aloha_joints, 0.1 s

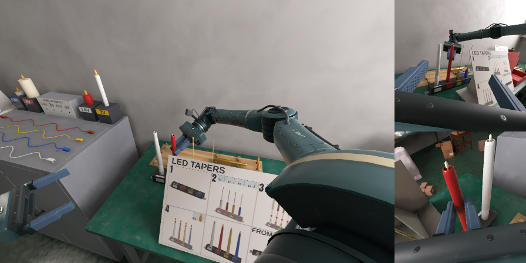R joints 73 52 -93 51 -22 82 -109, 530 -297 195, 1 90 -43, 100 -1 2, 17. L joints 80 36 -111 74 23 61 -129, 509 42 261, -5 -100 7, -100 5 -5, 110. Torso joints 419. Base. Head -39 34. Camera 95 -54 615, 64 -52 -56, -63 -78 0
[1.390, 0.635, -1.946, 1.285, 0.396, 1.069, -2.254, 1.00, 1.267, 0.910, -1.616, 0.897, -0.388, 1.430, -1.896, 0.16, 0.419, 0.000, 0.000, 0.000, -0.684, 0.600]

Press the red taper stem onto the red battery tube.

[1.391, 0.629, -1.946, 1.277, 0.397, 1.071, -2.248, 1.00, 1.257, 0.897, -1.631, 0.883, -0.413, 1.416, -1.902, 0.00, 0.418, 0.000, 0.000, 0.000, -0.683, 0.600]
